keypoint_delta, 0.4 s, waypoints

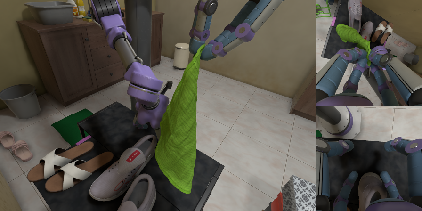R 23 472 509, 18 89 43, 21 39 -90, 95, tips 0 -59 179, 56 0 179, 0 55 179, -56 0 179. L 82 88 302, -47 87 -12, -73 -46 -50, 0, tips 0 6 180, 15 -5 179, 4 -13 181, -10 -3 181. Camera 572, 3 60 80, 100 -5 0

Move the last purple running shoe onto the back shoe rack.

R502508502508515467492485533t500521500i479500500m500481500r521500500 L500499499500500502500500502t500472481i463505473m496541469r541503467
